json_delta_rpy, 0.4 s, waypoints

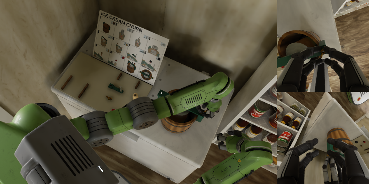R 573 -244 277, 27 36 -89, -80 60 0, 22, tips 18 -19 147, 18 19 147, -18 19 147, -18 -19 147. L 630 -99 253, 0 0 -100, -11 -99 0, 4, tips 19 8 145, 18 -12 146, -18 -8 145, -18 12 145. Base. Camera 97 -167 1370, 32 29 -90, 66 -75 0

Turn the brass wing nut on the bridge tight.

{"right": {"position": {"x": 0.6, "y": -0.4, "z": -0.4}, "rotation": {"roll": -0.2, "pitch": 0.2, "yaw": -0.6}, "thumb": {"thumb_x": 0.0, "thumb_y": 0.1, "thumb_z": 0.0}, "index": {"index_x": 0.0, "index_y": 0.3, "index_z": 0.1}, "middle": {"middle_x": 0.0, "middle_y": 0.3, "middle_z": 0.1}, "ring": {"ring_x": 0.0, "ring_y": -0.3, "ring_z": 0.1}}, "left": {"position": {"x": 0.1, "y": 0.0, "z": 2.5}, "rotation": {"roll": 0.1, "pitch": 0.0, "yaw": 56.3}, "grip": 0.12, "thumb": {"thumb_x": 0.0, "thumb_y": 7.0, "thumb_z": 1.0}, "index": {"index_x": 0.0, "index_y": -3.6, "index_z": -0.1}, "middle": {"middle_x": 0.0, "middle_y": -7.2, "middle_z": 1.3}, "ring": {"ring_x": 0.0, "ring_y": 3.9, "ring_z": 0.5}}, "base": {"forward": -0.1, "left": 0.0, "turn_left": 0.0}}
